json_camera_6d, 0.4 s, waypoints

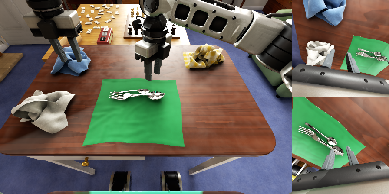R 24 -79 451, 1 67 74, 65 -57 50, 36. L -231 -123 410, 0 67 74, 100 0 1, 36. Base. Head 0 54. Camera 1201, 0 -58 -81
{"right": {"position": [0.024, -0.079, 0.451], "rotation": [-0.759, -0.480, 0.440, 0.651, -0.569, 0.503], "gripper": 0.036}, "left": {"position": [-0.231, -0.123, 0.410], "rotation": [-0.006, -0.742, 0.671, 1.000, -0.002, 0.007], "gripper": 0.036}, "base": [0.000, 0.000, 0.000], "head": [0.000, 0.950]}

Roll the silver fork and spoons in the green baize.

{"right": {"position": [0.059, -0.086, 0.464], "rotation": [-0.426, -0.600, 0.677, 0.905, -0.297, 0.306], "gripper": 0.036}, "left": {"position": [-0.193, -0.107, 0.448], "rotation": [-0.006, -0.669, 0.744, 1.000, -0.004, 0.003], "gripper": 0.036}, "base": [0.000, 0.000, 0.000], "head": [0.002, 0.952]}
